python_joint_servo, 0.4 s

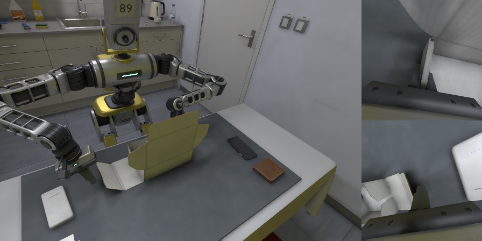R joints 90 73 -94 111 -84 68 -137, 431 -280 815, 18 29 -94, -9 -95 -30, 0. L joints 77 39 -90 123 48 -86 86, 436 112 782, 48 1 -87, 1 -100 0, 9. Torso joints 276. Base. Camera 932 -298 1412, -64 48 -59, 55 83 8
right.servo_j([1.577, 1.273, -1.637, 1.937, -1.466, 1.194, -2.386])
right.gripper.move(0.000)
left.servo_j([1.343, 0.686, -1.567, 2.151, 0.843, -1.507, 1.496])
left.gripper.move(0.009)
torso.move(0.276)
base.move(0.000, 0.000, 0.000)

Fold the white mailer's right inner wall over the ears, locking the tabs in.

right.servo_j([1.523, 1.127, -1.699, 1.905, -1.537, 1.077, -2.374])
left.servo_j([1.343, 0.685, -1.571, 2.154, 0.823, -1.509, 1.503])
left.gripper.move(0.007)
torso.move(0.274)
